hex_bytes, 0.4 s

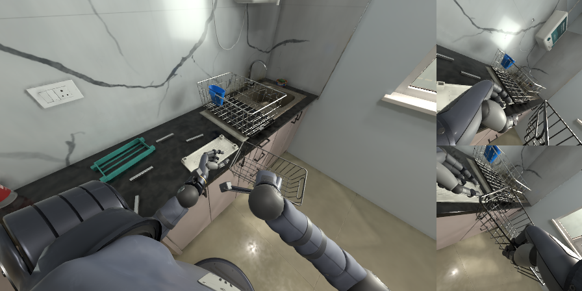R 154 490 252, 16 98 8, 33 -13 93, 0, tips 13 49 123, 21 46 124, 3 53 125, -12 47 120, -28 50 110. L 24 481 402, 87 20 46, 45 10 -89, 15, tips 15 -26 124, 16 -69 125, 6 -43 75, -10 -40 66, -21 -39 59. Base. Head 30 46. Camera 845, 0 72 70, 100 0 0

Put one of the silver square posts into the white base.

80D801801800800800FFF8008008008008008008008008008008008008008008007F97F97F0800800800D788008008008008008008008008008008008008008008009F6829A38800800
